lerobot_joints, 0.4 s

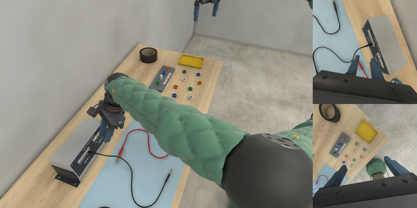R joints 117 11 -94 76 -65 97 -114, 794 128 339, 0 0 -100, 0 -100 0, 110. L joints 15 124 -30 110 95 -72 103, 504 809 154, -2 38 -92, 100 6 0, 32. Torso joints 532. Camera -4 910 795, 60 -38 -70, -52 -85 1
{"right_j1.pos": 117.0, "right_j2.pos": 11.5, "right_j3.pos": -94.0, "right_j4.pos": 76.3, "right_j5.pos": -64.8, "right_j6.pos": 97.3, "right_j7.pos": -114.4, "right_grip.pos": 100, "left_j1.pos": 14.6, "left_j2.pos": 124.4, "left_j3.pos": -30.4, "left_j4.pos": 110.2, "left_j5.pos": 94.7, "left_j6.pos": -71.8, "left_j7.pos": 103.0, "left_grip.pos": 29, "t1.pos": 532.5}

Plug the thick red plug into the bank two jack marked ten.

{"right_j1.pos": 117.0, "right_j2.pos": 11.5, "right_j3.pos": -94.0, "right_j4.pos": 76.4, "right_j5.pos": -64.8, "right_j6.pos": 97.3, "right_j7.pos": -114.3, "right_grip.pos": 100, "left_j1.pos": 8.0, "left_j2.pos": 125.4, "left_j3.pos": -25.9, "left_j4.pos": 110.2, "left_j5.pos": 96.1, "left_j6.pos": -77.1, "left_j7.pos": 121.2, "left_grip.pos": 29, "t1.pos": 533.5}
